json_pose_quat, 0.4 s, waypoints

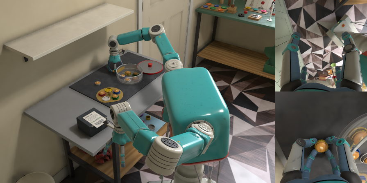R 395 -643 23, -1 -1 -100, -4 100 -1, 35, tips 0 -23 124, 25 0 123, 0 25 123, -24 0 123. L 371 227 146, 1 0 -100, 0 -100 0, 126, tips 0 73 123, 73 0 123, 0 -73 123, -73 0 123. Base. Camera 369 1126 1081, -6 -82 -57, -100 7 0
{"right": {"position": [0.395, -0.643, 0.023], "rotation": [0.004, 0.019, -1.000, 0.003], "gripper": 0.035, "thumb": [0.000, -0.023, 0.124], "index": [0.025, 0.000, 0.123], "middle": [0.000, 0.025, 0.123], "ring": [-0.024, 0.000, 0.123]}, "left": {"position": [0.371, 0.227, 0.146], "rotation": [0.002, 1.000, 0.001, 0.003], "gripper": 0.126, "thumb": [0.000, 0.073, 0.123], "index": [0.073, 0.000, 0.123], "middle": [0.000, -0.073, 0.123], "ring": [-0.073, 0.000, 0.123]}, "base": [0.000, 0.000, 0.000]}

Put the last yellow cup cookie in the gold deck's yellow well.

{"right": {"position": [0.395, -0.642, 0.029], "gripper": 0.017, "thumb": [0.000, -0.016, 0.121], "index": [0.016, 0.000, 0.120], "middle": [0.000, 0.016, 0.120], "ring": [-0.016, 0.000, 0.121]}, "left": {"position": [0.372, 0.227, 0.146]}}
